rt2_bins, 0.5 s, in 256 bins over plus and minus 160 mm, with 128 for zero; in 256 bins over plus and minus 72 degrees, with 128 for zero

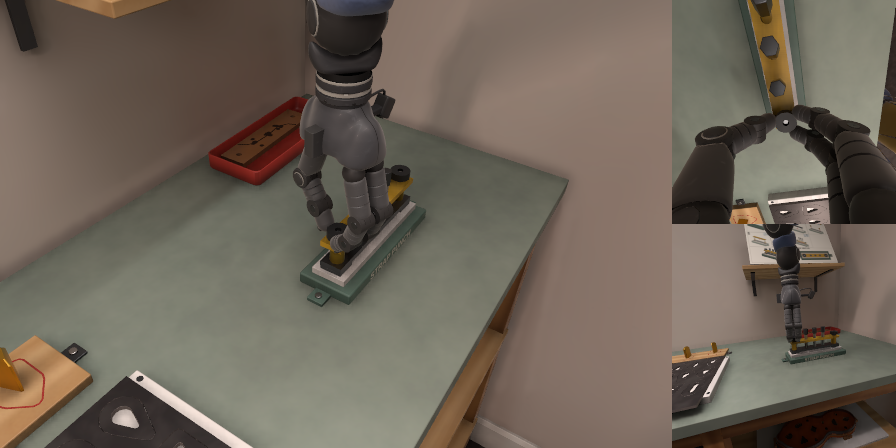R 726 -182 956, 0 0 -100, -99 -10 0, 18, tips 0 -21 176, 15 20 178, -15 19 178. Base. Camera 297 172 1403, 60 -50 -62, -61 -79 4

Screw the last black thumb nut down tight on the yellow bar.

0 128 126 128 128 128 71 251 128 128 127 128 127 127 128 127 127 128 128 128
